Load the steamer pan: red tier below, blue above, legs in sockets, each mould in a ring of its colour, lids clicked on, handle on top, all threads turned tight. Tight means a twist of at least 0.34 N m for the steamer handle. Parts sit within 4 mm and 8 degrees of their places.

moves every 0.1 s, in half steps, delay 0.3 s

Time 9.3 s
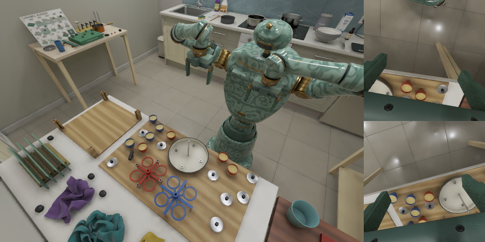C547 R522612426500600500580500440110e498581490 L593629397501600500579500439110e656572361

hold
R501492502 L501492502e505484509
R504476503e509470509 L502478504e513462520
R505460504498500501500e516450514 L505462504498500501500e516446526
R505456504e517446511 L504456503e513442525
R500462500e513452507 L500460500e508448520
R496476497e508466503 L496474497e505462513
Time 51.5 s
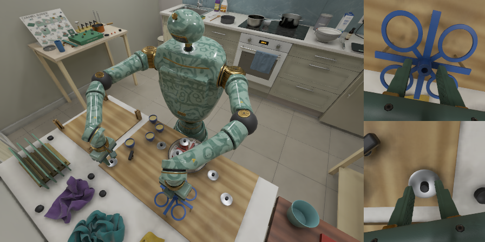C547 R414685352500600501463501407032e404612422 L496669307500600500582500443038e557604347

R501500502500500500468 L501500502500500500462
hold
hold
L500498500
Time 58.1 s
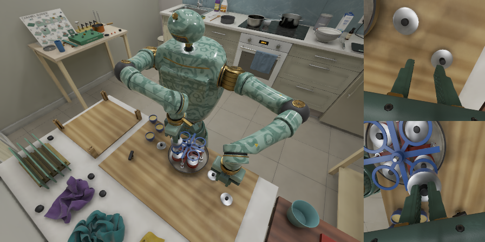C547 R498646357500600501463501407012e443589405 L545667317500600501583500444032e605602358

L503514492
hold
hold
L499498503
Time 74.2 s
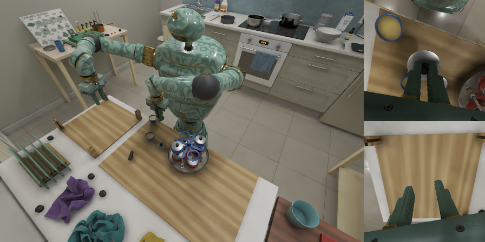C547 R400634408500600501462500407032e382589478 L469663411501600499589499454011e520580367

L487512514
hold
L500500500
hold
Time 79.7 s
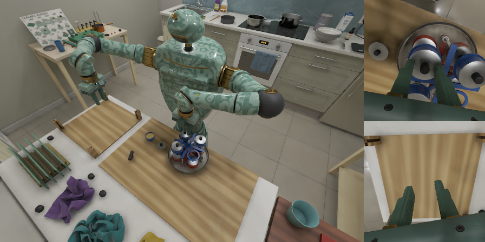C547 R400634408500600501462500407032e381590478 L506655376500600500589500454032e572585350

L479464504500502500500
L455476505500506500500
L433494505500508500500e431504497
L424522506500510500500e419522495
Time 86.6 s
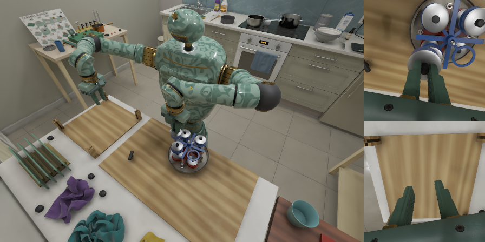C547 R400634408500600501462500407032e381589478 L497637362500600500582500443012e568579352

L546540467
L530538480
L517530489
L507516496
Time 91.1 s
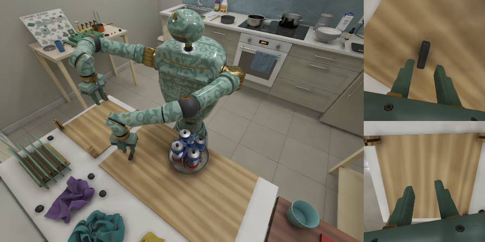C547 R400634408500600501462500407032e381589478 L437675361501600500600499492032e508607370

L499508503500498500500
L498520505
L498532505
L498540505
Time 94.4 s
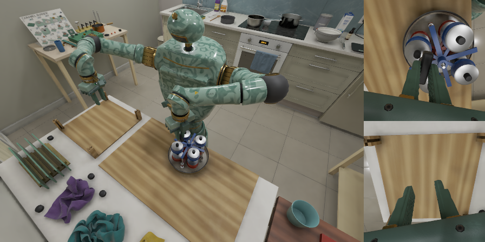C547 R400634408500600501462500407032e381589478 L502643359499600500584501554014e572573355

hold
hold
L505500502504498503500
L510502506508498507500
L519506510515500515500
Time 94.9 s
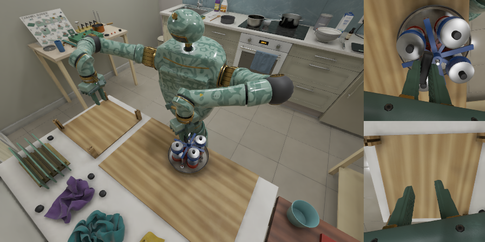C547 R400634408500600501462500407032e381589478 L504645359500600501583500556014e576574355

L524506512519500519500
L523508510518500518500
L517512507514500513500
L507514505508502507500
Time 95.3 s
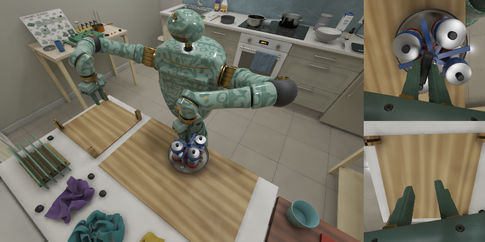C547 R400635408500600501462500407032e381589478 L507646361494600507582501557014e582578355

L502516504
L501518502
L501524502
L501526502
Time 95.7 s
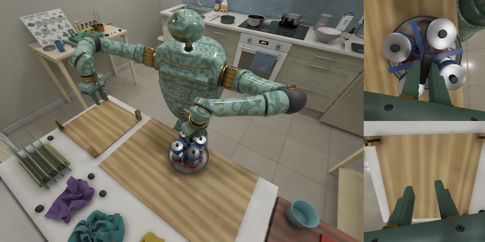C547 R400634408500600501462500407032e381589478 L510648362484597517582504557014e592585355

hold
hold
L501514502
L502504504
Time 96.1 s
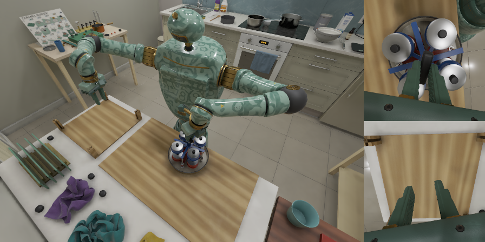C547 R400634409500600500462500407032e381589478 L510648362483597517582505556014e592585355

L502500504
hold
L501504502500500500500
L502512499
L502518499
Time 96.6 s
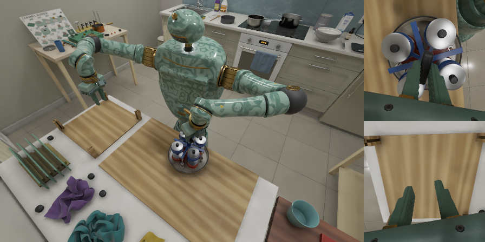C547 R400635408500600501462501407032e381590478 L511648362483597517582504556014e592585355

L500524500
hold
hold
L501512502
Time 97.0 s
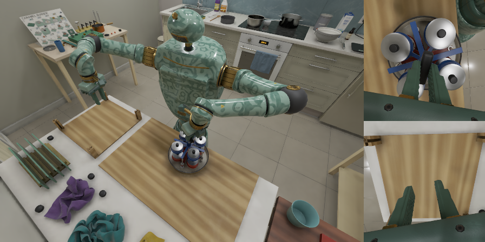C547 R400634409500600500462500407032e381589478 L511648362483597517582505556014e593585355

L501500502
L501494502495500494500
L500492500489500488500
L498492501483500484500
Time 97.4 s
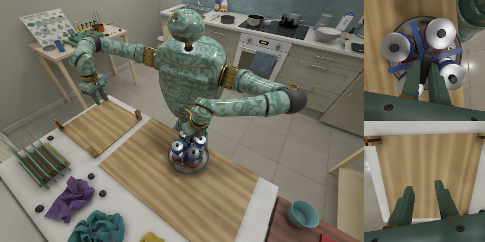C547 R400635409500600501462500407032e381590478 L511648362483597517582505556014e593585355

L498496501478500480500
L500498500482500482500
L500498500489500488500
hold
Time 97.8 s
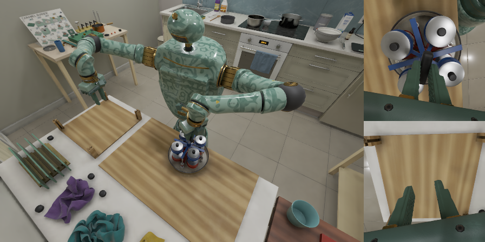C547 R400634408500600501462500407032e381589478 L511647362491599510583502556014e588581355

L503500501
hold
hold
L501504502
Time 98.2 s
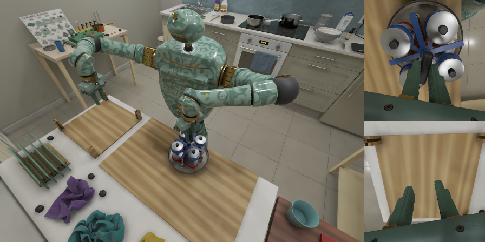C547 R400634408500600501462500407032e381589478 L510647362501600500583499556014e581575356

L501508502
L500512500
L500514500
L501512502
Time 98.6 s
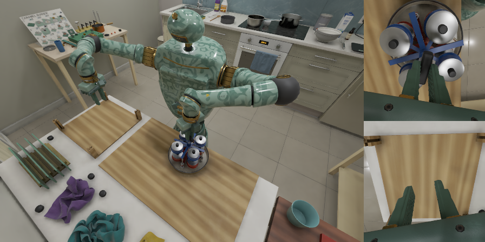C547 R400634408500600501462500407032e381589478 L511647362500600501583499556014e582576356

L501510502
hold
hold
hold
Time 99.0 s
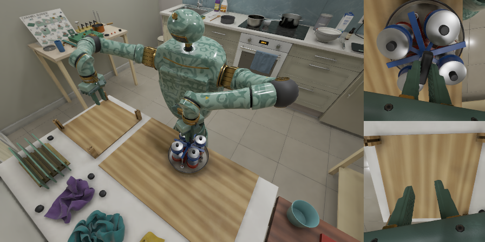C547 R400634408500600501462500407032e381589478 L511650362501600501583499556014e581577355

L501502502500546500500
L501502502500592500500
L501502502500608500500
L501502502500606500500
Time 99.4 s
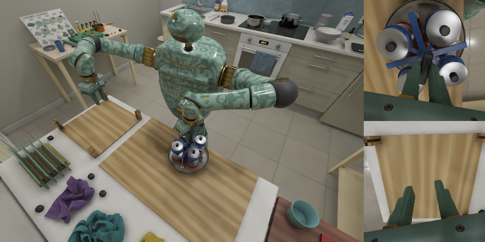C547 R400634408500600501462500407032e381589478 L511651362500600500583500556014e581577355

L501502502500580500500
L501502502500552500500
L501502502500540500500
L501502502500536500500
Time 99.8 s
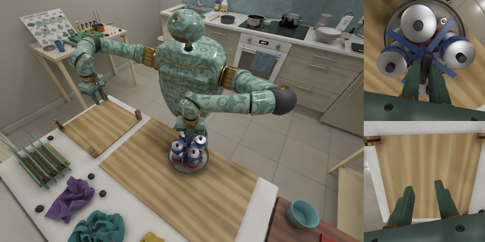C547 R400634408500600501462500407032e381589478 L511651362500600500599500485014e582584352

L501502502500536500500
L501502502500542500500
L501502502500568500500
L501502502500596500500
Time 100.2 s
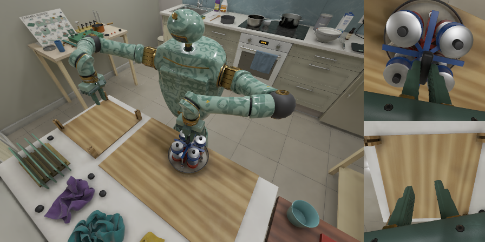C547 R400634408500600501462500407032e381589478 L511651362500600500588500453014e582587351

L501504502500608500500
L501504502500610500500
L503504501500610500500
L503504501500612500500
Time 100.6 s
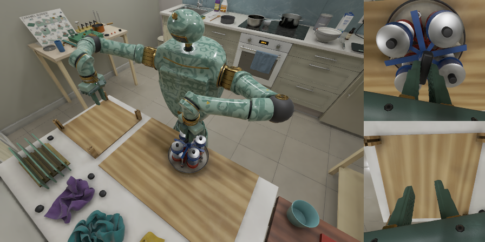C547 R400634408500600501462500407032e381589478 L511651362500600500554500416014e582591350

L501504502500612500500
L501504502500612500500e495542494
L501504502500610500500
L501504502500606500500
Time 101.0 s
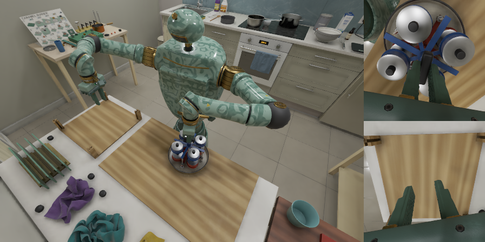C547 R400635408500600501462500407032e381589478 L511651362500600501473501404014e582598349

L503504501500578500500
L503504501500552500500
L501504502500540500500
L501504502500538500500
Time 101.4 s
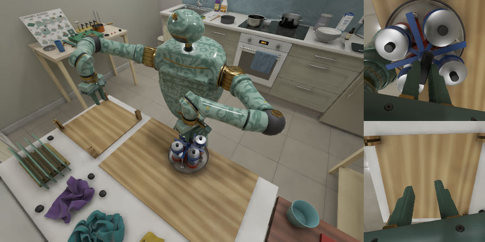C547 R400634408500600501462500407032e381590478 L511651362500600501411501454014e581606348

L501504502500538500500
L501504502500542500500e496522500
L503504501500568500500
L501504502500590500500
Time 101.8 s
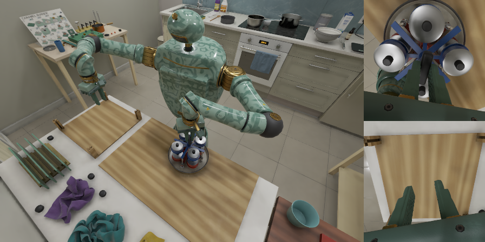C547 R400634408500600501462500407032e381590478 L511651362500600501401500487014e581608348

L501504502500576500500
L501504502500552500500
L501504502500540500500
L501504502500536500500
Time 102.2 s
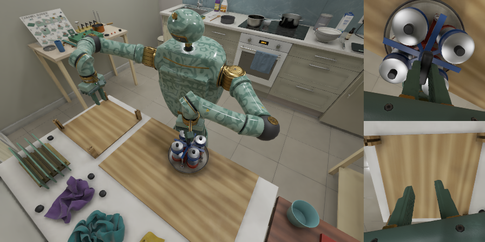C547 R400634408500600501462500407032e381589478 L511651362500600500407500536014e580613348

L501504502500538500500
L501504502500544500500e500504500
L501504502500568500500e502498499
L501504502500590500500e504500500
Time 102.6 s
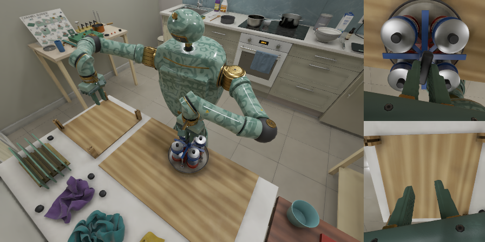C547 R400634408500600501462500407032e381589478 L511651362500600500424500564014e579616348

L501504502500578500500
L501504502500550500500e498500501
L501504502500540500500
L501504502500538500500
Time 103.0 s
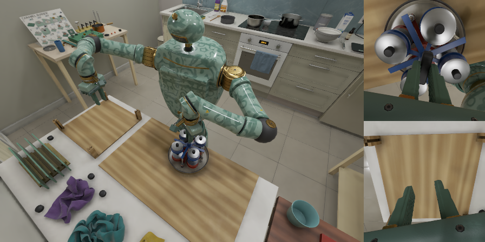C547 R400634408500600501462500407032e381590478 L511651362500600500464500593014e579616348

L501504502500536500500e500504500
L501504502500542500500
L501504502502568499500e500502500
L501504502502590499500
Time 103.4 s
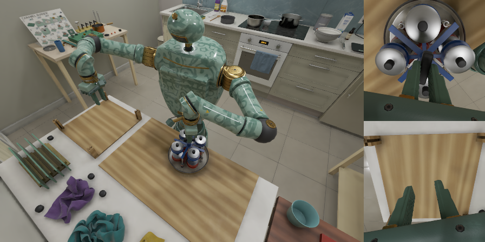C547 R400634408500600501462500407032e381590478 L511651362500600500497500600014e579617348

L501504502502576499500
L501504502502552499500
L502504504500540500500
L502504504502538499500
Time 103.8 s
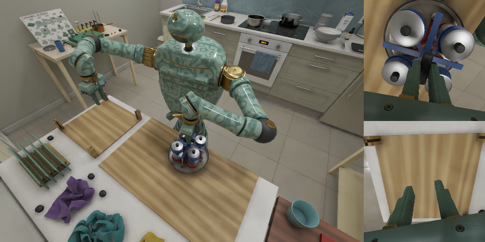C547 R400634408500600501462500407032e381590478 L511651362500600500545500590014e578617348

L502504504501538497500
L502504504501538497500
L502504504502536499500
L502504504501536497500
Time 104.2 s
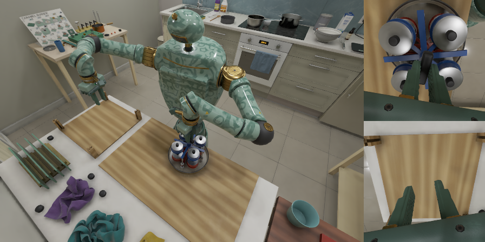C547 R400635408500600501462500407032e381590478 L511651362500600500572500569014e578620348

L502504504501538497500
L502504504501538497500
L502504504501538497500
L502504504499534498500
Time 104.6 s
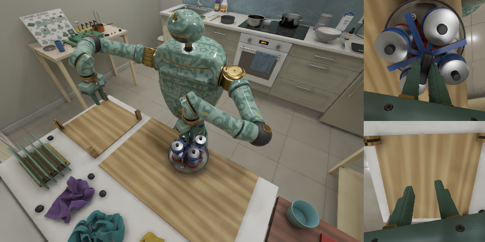C547 R400634408500600501462500407032e381590478 L511651362500600500589500547014e577623348

L501504502500520500500
L501504502500508500500
hold
hold
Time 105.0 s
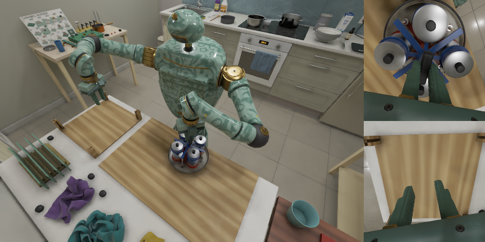C547 R400635408500600501462500407032e381590478 L511651362500600500598500521014e575626349

L500500500
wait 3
L500500500500500500540
L500500500500500500540
L501500502500500500540
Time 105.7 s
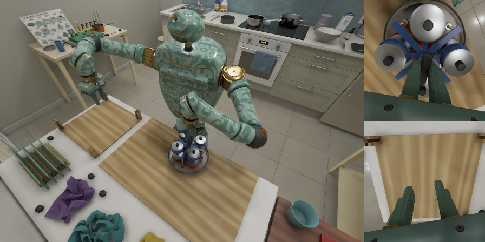C547 R400634408500600501462500407032e381590478 L511651362500600500598500518014e575627349

L501498502500500500513
L501498502500496500500
L503500501499462498500
L503502501499420498500e513468495
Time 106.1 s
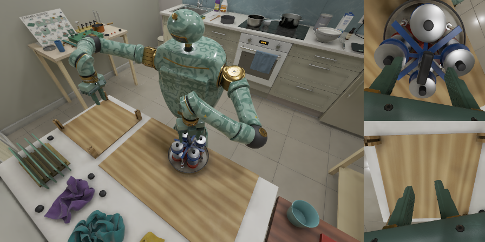C547 R400634408500600501462500407032e381590478 L511651362500600500598500518066e575627349

L501502502500398500500
L501500502499392503500
L500498500499390503500
L500498500500392500500
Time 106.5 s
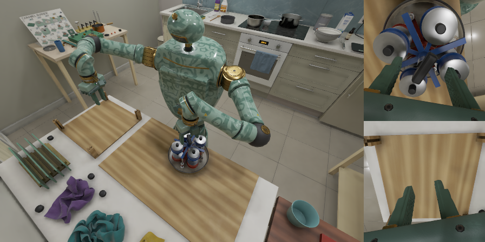C547 R400634408500600501462500407032e381590478 L511651362501600500583499556066e576624348

L501498502500394500500
L500498500500392500500
L500498500500390500500
L501498502498392501500e507472501
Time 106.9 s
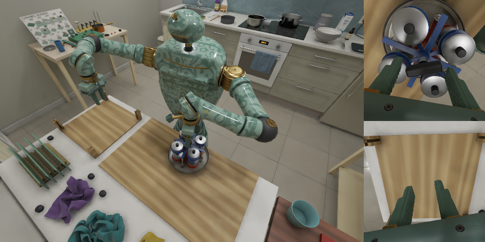C547 R400634408500600501462500407032e381590478 L511652362501600500515499599066e579615348

L501498502498392501500
L501498502500392500500
L500498500500392500500
L500498500500392500500
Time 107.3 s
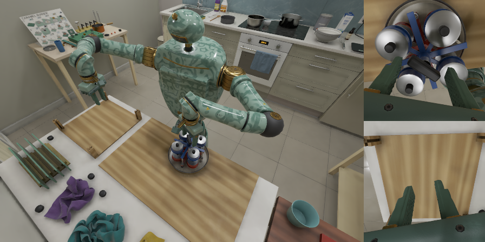C547 R400635408500600501462500407032e381590478 L511651362501600500436500577066e581607348

L500498500500392500500
L501498502500392500500
L501498502500392500500
L500498500500392500500e505478504
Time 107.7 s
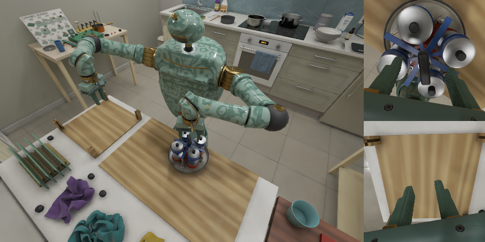C547 R400634408500600501462500407032e381590478 L511651362501600501400501504066e582600349

L500498500500392500500
L503500501500392500500
L501498502500392500500
L500498500500392500500
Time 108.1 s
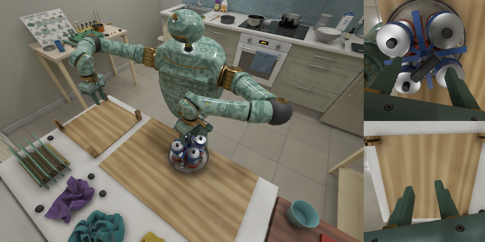C547 R400634408500600501462500407032e381590478 L511651362501600501431501428066e582593350

L500498500500392500500
L500498500500392500500
L501498502500392500500
L501498502500392500500
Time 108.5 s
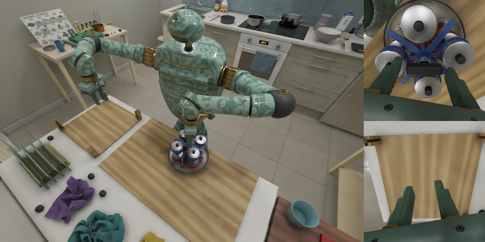C547 R400634408500600501462500407032e381590478 L511651362500600501507501400066e582586352

L500498500500392500500
L500498500500392500478
L501498502500392500500
L501498502501394502500
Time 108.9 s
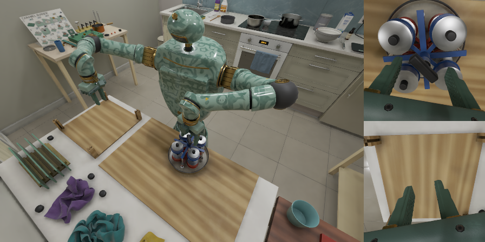C547 R400634408500600501462500407032e381590478 L511651362501600500579500439066e581578354

L500498500501430502500
L500498500500472500500
hold
L501500502500502500460
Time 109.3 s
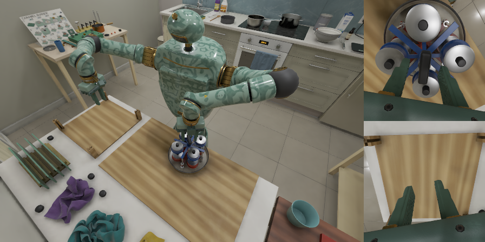C547 R400634408500600501462500407032e381590478 L511651362500600500599500512044e579570358

L501500502500502500460
L500500500500500500486
hold
hold
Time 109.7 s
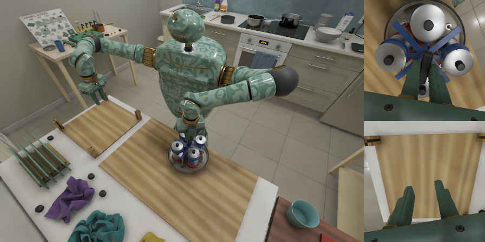C547 R400634408500600501462500407032e381590478 L511651362500600500598500518014e579569359

hold
L501500502500548500500
L501500502500594500500
L501500502500608500500
L501500502500608500500
L501500502500610500500
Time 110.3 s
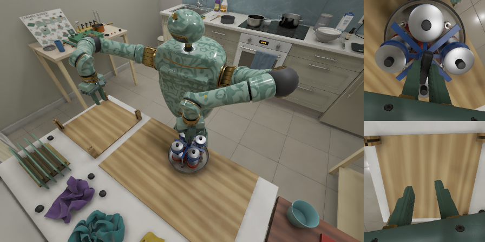C547 R400634408500600501462500407032e381590478 L511651362500600500600500503014e579571358

L501500502500604500500
L501500502500578500500
L501500502500550500500
L501500502500538500500
